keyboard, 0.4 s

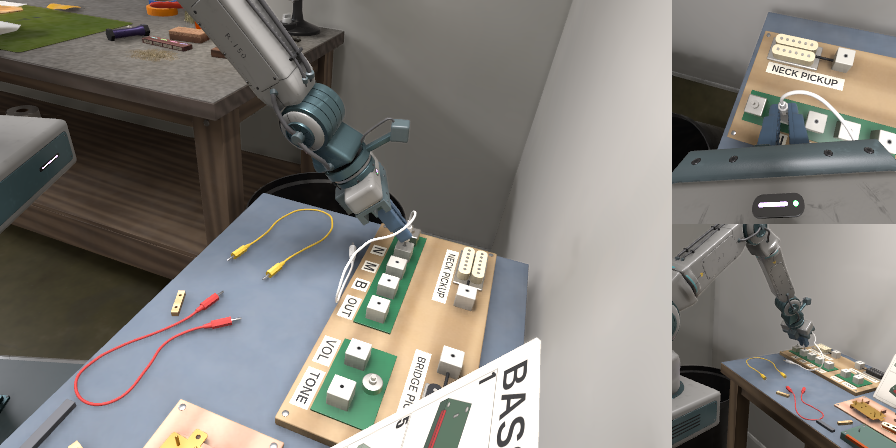R 128 406 575, 64 77 -1, -2 0 -100, 10. Camera 474, 4 57 82, 100 -7 0

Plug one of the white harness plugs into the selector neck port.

> f6 s1 x10
